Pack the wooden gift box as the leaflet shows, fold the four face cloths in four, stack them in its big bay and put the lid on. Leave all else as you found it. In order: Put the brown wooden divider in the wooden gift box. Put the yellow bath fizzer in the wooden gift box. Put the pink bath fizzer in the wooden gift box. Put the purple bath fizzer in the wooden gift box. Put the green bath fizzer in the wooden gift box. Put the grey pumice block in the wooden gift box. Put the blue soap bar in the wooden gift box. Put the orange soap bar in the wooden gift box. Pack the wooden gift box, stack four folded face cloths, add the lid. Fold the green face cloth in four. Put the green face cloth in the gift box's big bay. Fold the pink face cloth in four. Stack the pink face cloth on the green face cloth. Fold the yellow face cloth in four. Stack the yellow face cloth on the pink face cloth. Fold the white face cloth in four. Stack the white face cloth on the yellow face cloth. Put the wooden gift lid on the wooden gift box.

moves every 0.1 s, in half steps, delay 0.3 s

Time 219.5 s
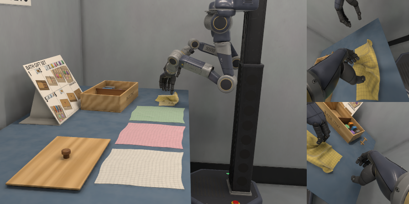C515 R533591756491600499401491491045t515517625i521577626m504577625r487577622l472579609e635570771 L526605701499600503530503405059t515490624i521416625m504416625r488416621l472413609e597582647

L506488477500466502500
L505488474502466500500
L504490476502466500500
L503492480500472500500
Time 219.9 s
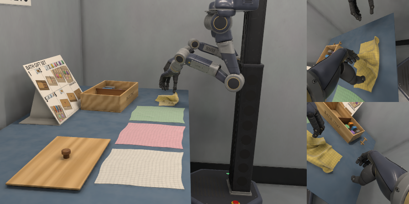C515 R533591756491600499401491491045t515517625i521577626m504577625r487577622l472579609e635570771 L527602696498600502554503416059t515490624i521416625m504416625r488416621l472413609e606580645

L503494486500480500500
L502498492500490500500
hold
hold
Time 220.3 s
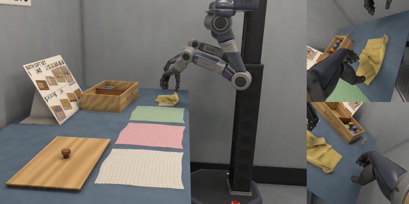C515 R533591756491600499401491491045t515517625i521577626m504577625r487577622l472579609e635570771 L528599691497600503573504432059t515490624i521416625m504416625r488416621l472413609e613577643

hold
hold
R504510484500498500500t500494500i500505500m500506500r500506500l501503500 L508510502500494498500t501496500i500502500m500501500r500502500l500502500
R507520465499494498500 L513520505503490497500t501491500i500504500m500502500
R508530444495490497500l500503500 L520530509507486498500t500499500i500502500
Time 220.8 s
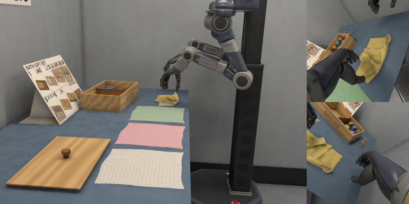C515 R533591756491600499401491491045t515517625i521577626m504577625r487577622l472579609e635570771 L528599690497600503576504435059t515490624i521416625m504416625r488416621l472413609e614576643

R509538432493488494500m500501500l500503500 L524536510507482496500t500502500
R511542426493488494500 L523536508508484494500
R511542424493486496500l500502500 L517534506507486496500
R510540428493486496500 L511530505
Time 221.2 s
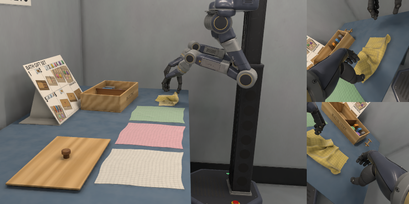C515 R534596747494600496401493486055t515512625i521582626m504582625r487583622l473583609e635569773 L531603692499600506582504442052t515486625i521419625m504418625r488417621l472415609e619574642

R508540436493490496500 L506526501500498500500
R506538454495494497500e485506509 L502524500
R503534474498496500500 L500524500
R501532488 L500522500
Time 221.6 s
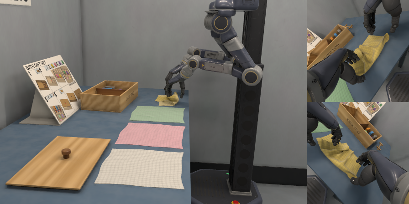C515 R537605731498600491403496477056t515511625i521582626m504582625r487583622l473585609e632570775 L535610693501600509586504450055t515488624i521418625m504418625r488417621l472415609e625570641

R500532494 L500522500
R500530494 L500518500
R501526496 L500512500
R500520498 L500508500
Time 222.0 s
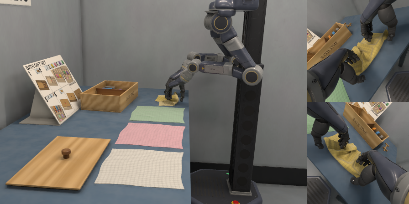C515 R537612725499599489403496474056t515511625i521582626m504582625r487583622l473585609e630571776 L535615693501600509586504450055t515488624i521418625m504418625r488417621l472415609e625570640

R500514500 L500508500
R500510500 L500508500
R500508500 L500506500
hold
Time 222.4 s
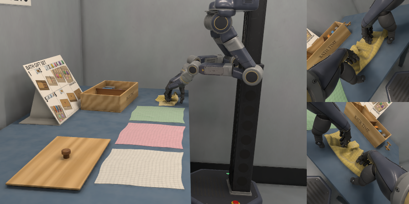C515 R537617724499599489403496474056t515511625i521582626m504582625r487583622l473585609e630571776 L535617693501600509586504450055t515488624i521418625m504418625r488417621l472415609e625570640

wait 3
Rm500501500 Lm499499500
Rt501501499
hold
hold
Rt500504500i500496499m500496500r500496500l500495500 Lt500496500i500504500m500504500r500504500l500504500
Rt500506501i500495500r500495500l500494500 Lt500495500i500505500m500505500r500505500l500505500
Ri500495500m500496501r500495500l500494500 Li500505500r500505500l500505500
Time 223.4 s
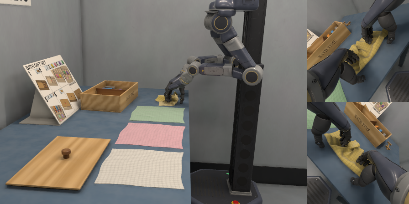C515 R537618724499599489403496474055t515512624i521582626m504582625r487583622l473585609e630571775 L535618693501600509586504449056t515488624i521418625m503417625r488417621l472415609e625570640

Rt500505500i500495500m500495500r500495500l500494500 Lt500496500i500505500m500505500r500505500l500505500
Ri500495500m500495500r500495500l500494500 Lt500496500i500505500m500505500r500505500l500505500
Rt500504500i500495500m500495500r500495500l500494500 Lt500496500i500505500m500505500r500505500l500505500
Rt500504500i500495500m500495500r500495500l500494500 Lt500496500i500505500m500505500r500505500l500505500
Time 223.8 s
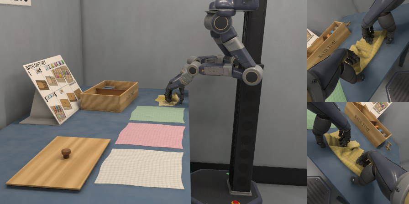C515 R537618724499599489403496474049t515514625i521577625m504579625r487578622l473579609e630571775 L535618693501600509586504450047t515484625i521423625m504422625r488422621l472421609e625570640

Rt500504500i500495500m500495500r500495500l500495500 Lt500495500i500505500m500505500r500505500l500505500
Rt500505500i500495500m500495500r500495500l500495500 Lt500495500i500505500m500505500r500505500l500505500
Rt500504500i500495500m500495500r500495500l500495500 Lt500495500i500505500m500505500r500505500l500505500
Rt500504500i500495500m500495500r500495500l500495500 Lt500495500i500505500m500505500r500505500l500505500
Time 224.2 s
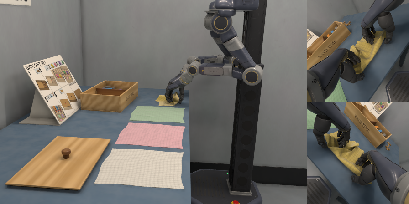C515 R537618724499599489403496474038t515520624i521571625m504575625r487573622l473571609e630571775 L535618693501600509586504450037t515480625i521429625m504427625r488429621l472427609e625570640

Rt500505500i500495500m500495500r500494500l500495500 Lt500495500i500505500m500505500r500505500l500505500
Ri500495500m500494500r500494500l500496500 L502504499t500495500i500505500m500505500r500505500l500505500
Rt499505500i500495500r500494500l500496500 Lt500495500i500505500m500505500r500505500l500505500
Rt499505500i500495500m500499500r500494500l500496500 Lt500495500i500505500m500505500r500505500l500505500
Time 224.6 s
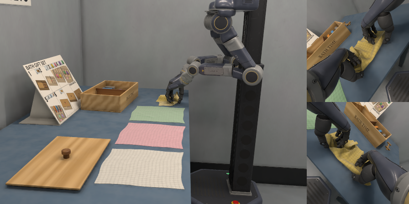C515 R537618724498599489403496474028t516524624i521564625m504572626r487566622l472565609e630571775 L535618693501600509586504450025t515475625i521436625m504432625r488435621l472433609e625570640

R504506501t500505500i500495500m500500499r500494500l500496500 Lt500494500i500505500m500505500r500505500l500505500
Rt500505500i500494500r500494500l500496500 Lt500494500i500505500m500505500r500505500l500505500
Rt500505500i500494500r500494500l500495500 Lt500494500i500506500m500505500r500505500l500505500
Rt500505500i500494500r500493499l500495500 Lt499494500i500506500m500506500r500505500l500505500
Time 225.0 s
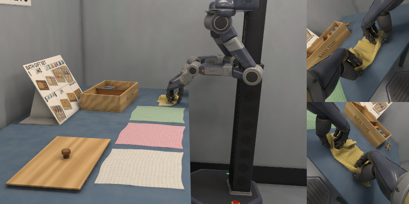C515 R536618724498599489403496474019t515530624i521558626m504570626r487559622l472560609e630571775 L535618693501600509586504449014t515469625i521442626m504437625r488441622l472440609e626570640

Rt500505500i500494499r501498499l500495500 Lt499494500i500506500m501506500r500505500l500505500
Rt500506499i500494498l501495500 Lt499493499i500507498m501506500r500505500l500505500
Rt500507499l501496500 Lt500491499m500506500r500505500l500505500
Rt500508499 Lt500495498i499503499m500506499l500503500
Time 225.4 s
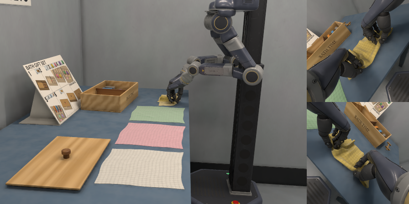C515 R537618724498599489403496474011t515535625i521553626m504570625r487554622l472554609e630571775 L535618693501600509586504449004t515463625i522447626m503442626r488447622l472446609e626570640

Rt500503499i500499500l500501500 Lt501488496i499506498m500503498
Rt502516494i499492497m500496499r500499499l500506500 Lt502474490i498513494m501506496
Rt504528487i498484493m500492498r500497499 Lt504462483i497519491m501508495
Rt505537481i497480490m500490497r500496498 Lt505459479i496522489m501509495
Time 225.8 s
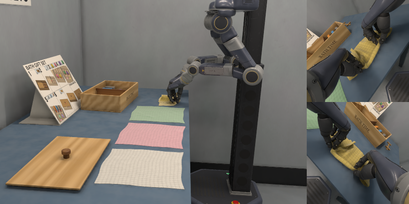C515 R537618724499599489403496474008t515537625i521551626m504569625r488555622l473549609e630571776 L535618693501600509586504449000t515464626i521450625m504447626r488453622l472451609e626570640

Rt506535482 Li496522489
Ri498479490m500497499
Rt507530484
Rl500499500 L498504500
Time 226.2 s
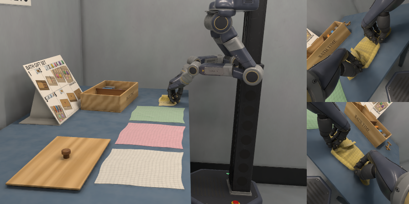C515 R537618724499599489403496474000t513542623i521552626m504561623r488552620l473555609e630571776 L535618693501600509586504450000t515462626i522450626m505448625r488453622l472451609e626570640

Ri496477489m500498499
Rt507529484i496476489m500497499
Rl500499500
R498500501 L498500500
R498494501 L498494500
R498486501m500497499 L496488499
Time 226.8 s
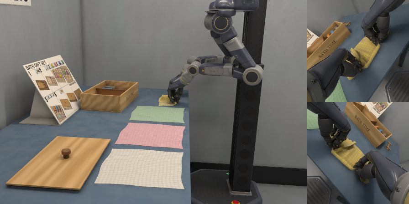C515 R537618724499599489403496474000t511546622i522552626m504561623r488551620l472554609e630571776 L535618693501600509586504449000t515462626i521450626m505448625r488453622l472451609e626570640

R496480501 L494480500
R491476502 L489474501
R485474500 L485472500
R482472499 L484472500
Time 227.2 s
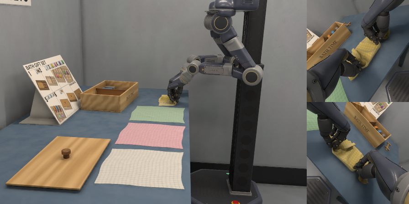C515 R537616724499599489403496474000t509548621i522550626m504562623r488551620l472554609e630571775 L534616693501600509586503449000t515462625i521449626m505448625r488453622l472451609e625570640

R481468501 L481470501
R481468503 L481470501
R481470503 L481468501
R481470501 L481470501
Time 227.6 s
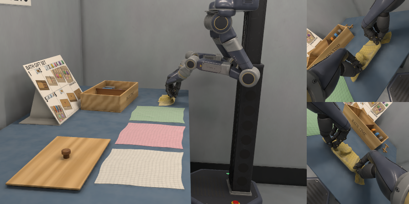C515 R533609724499599489403496474000t509548621i522549625m504563623r488551620l472554609e627573774 L531609693501600509586504449000t515462625i521449626m505448625r488453622l472451609e622572642

R479468501 L479470503
R477468502 L477470502
R474470504m501495498 L475470502
R472472503 L473470501
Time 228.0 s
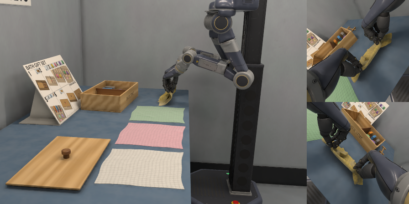C515 R529602725499599489403496474000t509548621i522549625m504563623r488551620l472554609e622576770 L527602694501600509586504450000t515462625i521449626m505448625r488453622l472451609e615576643

R472470503 L472470503
R472470503 L472470503
R473470501 L473470501
R475470502 L475470502500498500500
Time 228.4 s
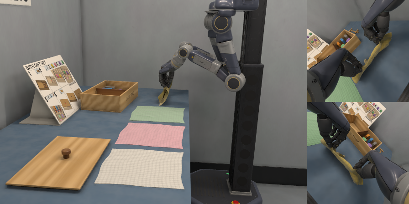C515 R523595725499599489403496474000t509549621i522549625m505563623r488551620l472554609e614580765 L521595694501600509586504449000t515462625i521449626m505448625r488453622l472451609e606580646

R477470502 L479470503
R481468503 L481468501
R485468502 L483468502
R489474501 L487474501
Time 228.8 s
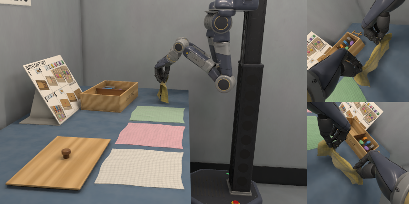C515 R517588726499599489403496474000t509549621i522549625m505563623r488551620l472554609e604582760 L515588695501600509587504450000t515462625i521449626m505448625r488453622l472451609e594582649

R492484500 L492482500
R496492501
hold
hold
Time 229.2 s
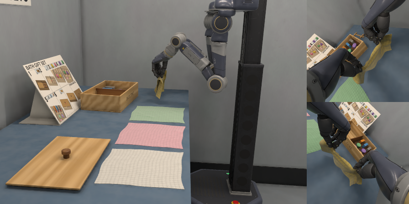C515 R513582726499599489403496474000t508549621i522549625m505563623r488551620l472554609e595583755 L511581695501600509587504450000t515462625i521449626m505448625r488453622l472451609e584583651

hold
hold
hold
hold
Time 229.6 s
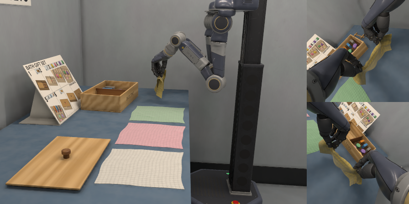C515 R513581726499599489403496474000t508549621i522549625m505563623r488551620l472554609e593583755 L511581695501600509587504450000t515462625i521449626m505448625r488453622l472451609e583583651

hold
hold
hold
hold
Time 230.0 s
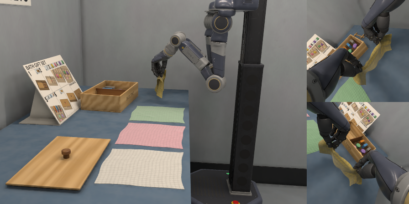C515 R513581726499599489403496474000t508549621i522549625m505563623r488551620l472554609e593583755 L511581695501600509587504450000t515462625i521449626m505448625r488453622l472451609e583583651

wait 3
R502500499500494502500 L500500500501506502500
R500500498499488504500 L500500500503512505500
R500502500497482505500 L500502502505518505500
R500502500496476507500 L500502502506522508500
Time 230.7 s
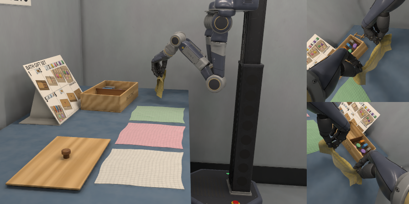C515 R513581726499599489404496474000t508549621i522549625m505563623r488551620l472554609e593583755 L511581695501600509586504450000t515462625i521449626m505448625r488453622l472451609e583583651

R498502500498472510500 L498502501506524510500
R499500498497472512500 L498502501506524510500
R499502498496474509500 L498502501506526508500
R498502500496474509500 L498500501508526508500
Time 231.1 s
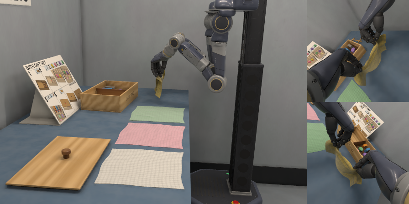C515 R513581726496599487409491459000t508549621i522549625m505563623r488551620l472554609e594583755 L510581696497599513578510438000t515462625i521449626m505448625r488453622l472451609e584583651

R498502500498474510500 L498500501508524508500
R499502498498474510500 L497502503508524508500m499509496
R499502498494474509500 L495502503508524508500
R494500499492474508500 L493502504509524506500
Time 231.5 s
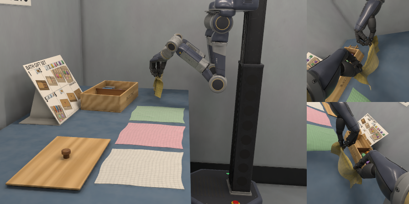C515 R512581725492598483421483442000t508549621i522549625m505563623r488551620l472554609e595583755 L509581696494598519563519425000t515461625i521449626m505448624r488453622l472451609e585583651

R492500498492474508500 L493502504509524506500
R492502498491474510500 L493502504511524507500
R493502496491474510500 L493502504511524505500
R493502496492476508500 L493502504509524504500
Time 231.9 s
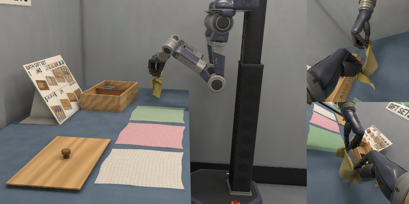C515 R510581725489597477435475428000t508550621i521548625m505564624r488551620l472554609e593583754 L508581697493596527547527416000t515461625i521449626m503450624r488453622l472451609e583583651

R492502498492476508500 L493502504509524506500
R490502498490474508500 L493502504511524507500
R493502496490474508500t511525486 L495502505511524505500
R493502496490476508500 L495502505511524505500
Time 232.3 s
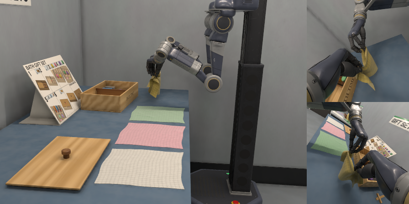C515 R508581724488594468452466419000t508550621i521547625m505564624r488551620l472554609e588583753 L506581699494593535530535411000t514461625i521449626m503450624r488453622l472451609e578583651

R493502496488476507500 L494502507514524503500
R491502496486476505500 L494502507514524503500
R491502494486476505500 L494502507514522503500
R493502494486476505500 L494502507514522502500
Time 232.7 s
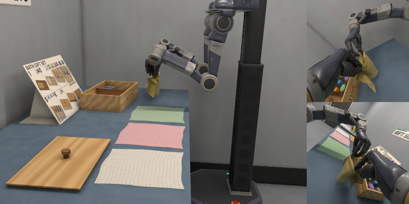C515 R506581722489590458471457415000t507550620i521546624m505564624r488551620l472554609e582582753 L504581700497590544511544411000t514461625i521449626m503451624r488453622l472451609e573582651

R493502494486476505500e465490493 L494502507514522502500
R493502494484478504500 L494502509516522502500
R494502492483478504500 L494502509517520498500
R494504492481480501500 L496502507517518496500
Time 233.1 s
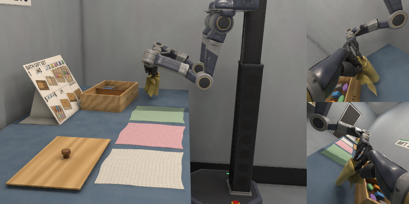C515 R504581721495585447489447416000t507550620i521546624m505564624r488551620l472554609e575580752 L503581702504585553495553416000t514461625i521449626m503451624r488453622l472451609e566581651

R494502492484486500500 L496502507515514498500
R497502495490490499500 L499502506511510499500
R500502498494494500500 L501502502506504500500
hold
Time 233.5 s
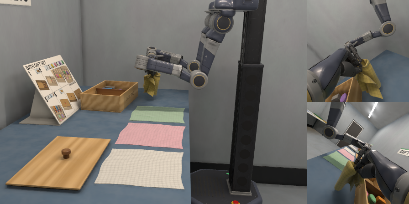C515 R503581719503577436502436423000t507551620i521546624m505565624r488551620l472554609e568578752 L501581704514577562484564425000t514461625i521449626m503451624r488453622l472451609e560579651

R502500500
L502500500
hold
hold
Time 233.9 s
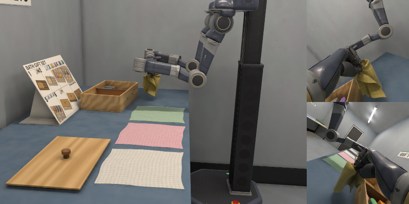C515 R502581718505574433505433426000t507551620i521546624m505565624r488551620l472554609e565577752 L501581705516574565482567428000t514461625i521449626m503451624r488453622l472451609e558578651

hold
hold
hold
L504502499
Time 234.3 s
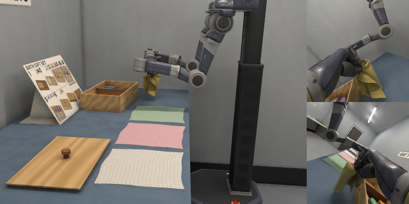C515 R502581718505574433505433426000t507551620i521546624m505565624r488551620l472554609e565577752 L501581705516574565482567428000t514461625i521449626m503451624r488453622l472451609e558578651

hold
L502500500
hold
hold
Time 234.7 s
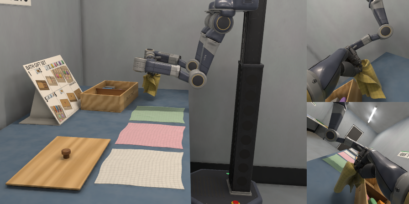C515 R502581718505574433505433426000t507551620i521546624m505565624r488551620l472554609e565577752 L502581705516574565482567428000t514461625i521449626m503451624r488453622l472451609e558578651

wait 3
R504506491 L504506491
R508512484 L508510484
R513516474 L513516474
R518520471 L518520471
R525524473 L523524473
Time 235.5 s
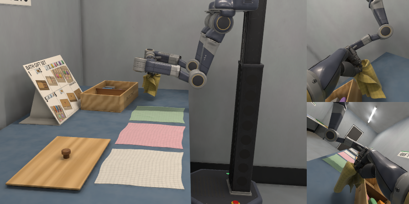C515 R502582717505574433505433426000t507551620i521546624m505565624r488551620l472554609e566577751 L502581704516574565482567428000t514461625i521449626m503451624r488453622l472451609e558578651

R531522477 L531524477
R534522482 L534522482
R536520487 L536520487
R541516492 L537516493
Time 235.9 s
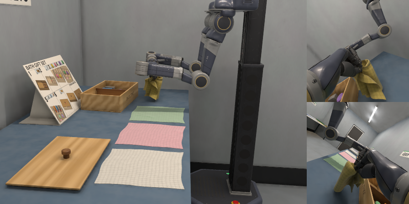C515 R506586712505574433505433426000t507551620i521546624m505565624r488551620l472554609e571579751 L505585699516574565482567428000t514461625i521449626m503451624r488453622l472451609e562580650

R541512500 L539512500
R539510510 L539508508
R532510519500502500500 L533504515
R523510531500504500500 L524500527500498500500
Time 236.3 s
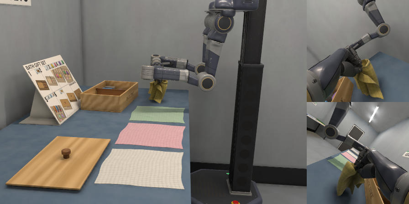C515 R514590709505574433505433426000t507551620i521546624m505565624r488551620l472554609e580581751 L513590696516574565482567428000t514461625i521449626m503451624r488453622l472451609e570582650

R515508539500504500500 L515498537
R512508542500504500500 L512496542500496500500
R512510542500504498500 L512496542
R512514540500504498500 L512498540500496500500
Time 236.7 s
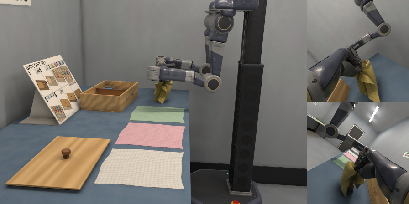C515 R521592713504574433504433426000t507551620i521546624m505565624r488551620l472554609e587583753 L519590699515575565482567428000t514461625i521449626m503451624r488453622l472451609e577583651

R509518537500504500500 L510500540500494500500
R509522537500504500500 L510506540
R507524537500504500500 L509512539502496500500
R508526535500504500500 L509514539502494500500
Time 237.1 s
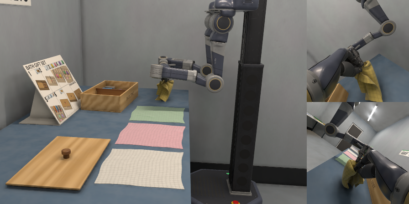C515 R523594723501574433501433426000t507551620i521546624m505565624r488551620l472554609e589583753 L522590710513575565485566427000t514461625i521449626m503451624r488453622l472451609e581583651

R508528533502504500500 L509514539
R507532529502504500500 L508520535500496500500
R506534526500504500500 L507526531500494500500
R506536524500504500500 L507532529500494500500
